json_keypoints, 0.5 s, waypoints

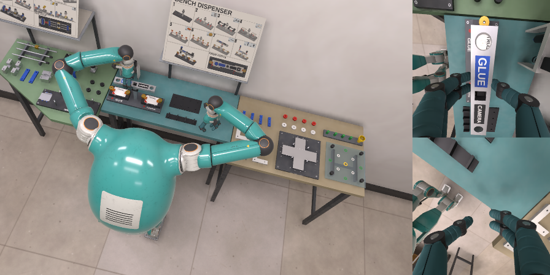R 354 -280 901, -1 -1 -100, 64 -77 0, 29, tips 0 -23 146, 12 22 147, -12 22 147. L 477 184 946, 1 -3 -100, 100 2 1, 30, tips 0 24 145, 12 -23 146, -12 -23 146. Base. Camera -586 -262 2462, 49 -1 -87, 22 -97 13
{"right": {"points": [354.7, -279.3, 1020.9, 338.2, -261.5, 900.9, 369.5, -298.7, 900.9], "thumb": [0.0, -23.5, 145.5], "index": [11.5, 22.3, 147.0], "middle": [-11.5, 22.2, 147.0]}, "left": {"points": [475.3, 187.6, 1065.6, 501.8, 184.1, 946.0, 452.0, 183.2, 945.4], "thumb": [0.0, 23.7, 144.9], "index": [11.5, -23.2, 146.3], "middle": [-11.5, -23.3, 146.2]}, "base": [0.0, 0.0, 0.000]}

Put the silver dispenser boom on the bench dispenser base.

{"right": {"points": [354.3, -279.3, 1021.0, 337.9, -261.5, 901.0, 369.1, -298.7, 901.0], "thumb": [0.0, -23.2, 145.5], "index": [11.5, 22.9, 146.3], "middle": [-11.5, 23.0, 146.4]}, "left": {"points": [474.8, 188.3, 1064.6, 493.7, 184.5, 944.9, 458.4, 183.9, 944.5], "thumb": [0.0, -1.7, 133.8], "index": [11.5, -2.7, 139.3], "middle": [-11.5, -3.5, 139.0]}, "base": [-0.1, 0.1, 0.000]}
